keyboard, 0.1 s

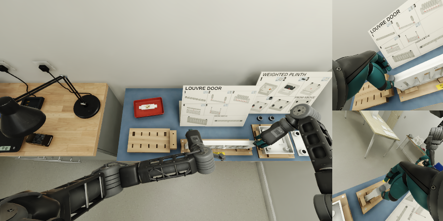R 484 741 144, -1 100 2, -82 0 -57, 32, tips 15 23 124, 24 70 126, 6 71 125, -10 40 66. L 138 742 143, 1 100 -1, 13 -1 -99, 32, tips 15 -23 124, 23 -71 125, 7 -71 125, -10 -40 66. Base. Head 16 67. Camera 1733, 0 92 39, 100 0 0

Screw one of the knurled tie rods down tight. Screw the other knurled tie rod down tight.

R> f3 s1 q5 x1 L> d1 f3 w1 q5
